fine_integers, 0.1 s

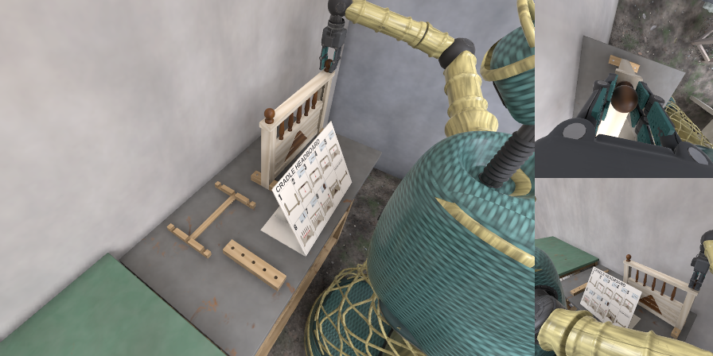R 690 -482 361, 0 0 -100, -99 -10 0, 33. Base. Camera 163 591 919, 42 -53 -74, -78 -63 2
68957,-48191,36128,-23313,21048,-95,3252,0,0,0

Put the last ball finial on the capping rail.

68877,-48189,35965,-17985,25761,-85,2281,0,7,-2
